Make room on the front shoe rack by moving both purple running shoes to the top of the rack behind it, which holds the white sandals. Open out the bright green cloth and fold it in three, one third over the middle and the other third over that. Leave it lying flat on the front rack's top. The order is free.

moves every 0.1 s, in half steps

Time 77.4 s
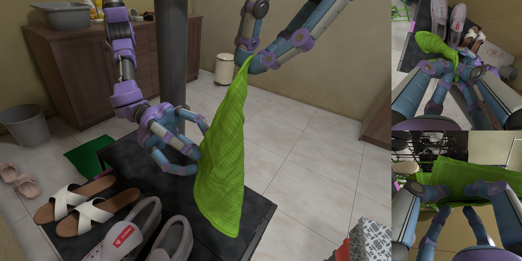C537 R503581333574509434458429443040t500470679i531500679m500530679r470500679 L518523326453587487427454450000t500506680i515495679m504487681r490497681

Rt500505500m500495500r506500500
Rt500505500i495500500m500495500r506500499
Rt500505500i495500500m500495500r506500499
Rt500505500i495500500m500495500r506500500
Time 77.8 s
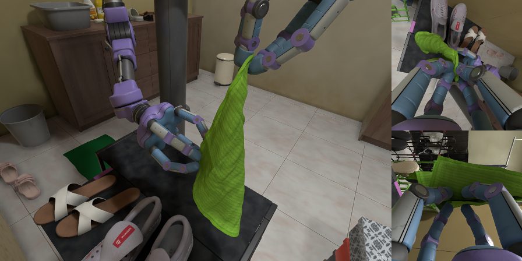C537 R503581333574509434458429443028t500477679i526500679m500524679r477500679 L518523326453587487427454450000t500506680i515495679m504487681r490497681

Rt500505500i495500500m500495500r505500500
Rt500505500i495500500m500494500r505500500
Rt500505500i495500500m500494500r506500500
Rt500506500i495500500m500494500r505500500
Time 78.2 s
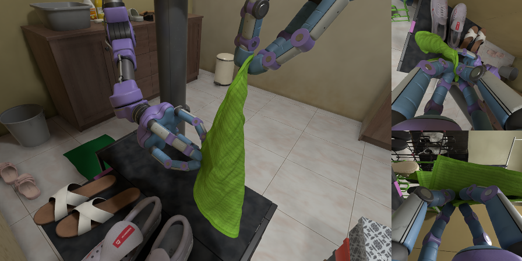C537 R503581333574509434458429443016t500483679i520500679m500518679r483500679 L518523326453587487427454450000t500506680i515495679m504487681r490497681

Rt500506500i495500500m500494500r506500500
Rt500506499i494500499m500494499r507500499
Rt500507499i494500500m500493499r507499499
Rt500508499i494500499m500493499r504498498
